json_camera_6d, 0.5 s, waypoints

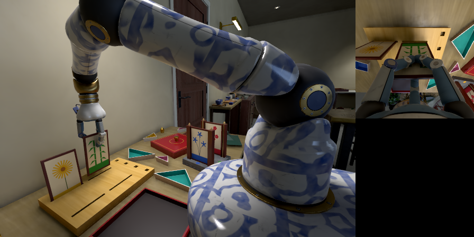R -301 89 583, 3 97 23, 86 -14 49, 1, tips 0 -7 146, 6 3 146, -10 6 147. Base. Camera 364, -3 -97 -23
{"arm": {"position": [-0.301, 0.089, 0.583], "rotation": [-0.511, -0.181, 0.840, 0.859, -0.141, 0.492], "gripper": 0.001, "thumb": [0.000, -0.007, 0.146], "index": [0.006, 0.003, 0.146], "middle": [-0.010, 0.006, 0.147]}, "base": [0.000, 0.000, 0.000]}

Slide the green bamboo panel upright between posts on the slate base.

{"arm": {"position": [-0.217, -0.013, 0.573], "rotation": [-0.462, -0.182, 0.868, 0.886, -0.139, 0.443], "gripper": 0.010, "thumb": [0.000, 0.009, 0.136], "index": [-0.016, -0.009, 0.130], "middle": [0.012, -0.007, 0.132]}, "base": [0.000, 0.000, 0.000]}
